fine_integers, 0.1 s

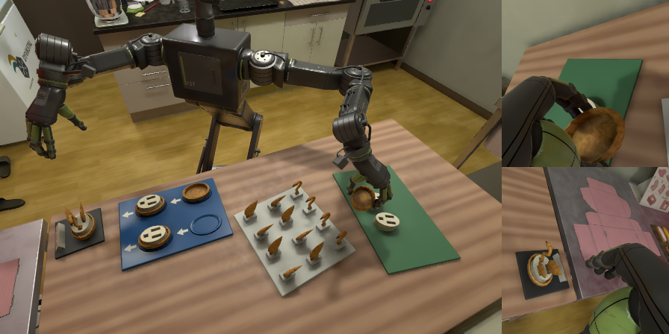R 548 -182 251, 0 0 -100, 100 0 0, 96, tips 15 -12 123, 21 106 124, 4 106 125, -13 107 122, -28 104 102. L 382 625 122, 1 1 -100, -24 -97 -1, 58, tips 15 -9 125, 24 -82 125, 6 -83 125, -10 -42 56, -22 -42 51. Base. Camera 912 444 728, -65 -19 -73, -30 95 2
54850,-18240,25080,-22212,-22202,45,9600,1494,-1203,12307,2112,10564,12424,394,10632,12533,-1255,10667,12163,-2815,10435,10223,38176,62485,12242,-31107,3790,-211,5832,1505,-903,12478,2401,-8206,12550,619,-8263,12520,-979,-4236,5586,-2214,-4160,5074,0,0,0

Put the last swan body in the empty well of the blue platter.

54820,-18243,25105,-22214,-22206,34,9600,1492,-1200,12307,2112,10562,12425,393,10631,12533,-1256,10666,12164,-2816,10434,10224,40635,56447,12792,-31049,5164,-171,4361,1503,-1745,12447,2370,-7769,12536,610,-7825,12452,-987,-4254,5570,-2158,-4174,5142,3,-3,-1
